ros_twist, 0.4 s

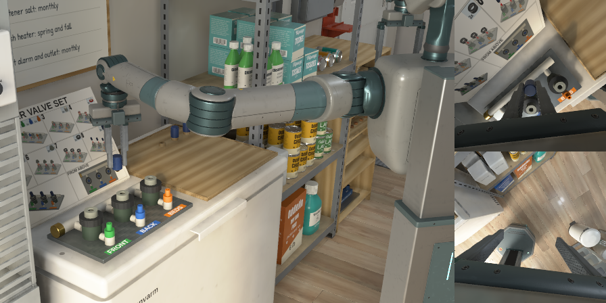R 503 -140 1162, 0 0 -100, 0 -100 0, 128. L 181 833 987, 0 0 -100, 17 -98 0, 27. Base. Camera -1382 915 1691, 89 -22 -40, -23 -97 4

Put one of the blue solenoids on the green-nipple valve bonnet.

right_twist: {linear: {x: 0.000, y: 0.000, z: 0.000}, angular: {x: 0.00, y: 0.00, z: 0.00}}
right_gripper: {position: 0.128}
left_twist: {linear: {x: -0.218, y: 0.096, z: 0.000}, angular: {x: 0.01, y: 0.01, z: 0.72}}
left_gripper: {position: 0.023}
cmd_vel: {linear: {x: 0.000, y: 0.000}, angular: {z: 0.000}}
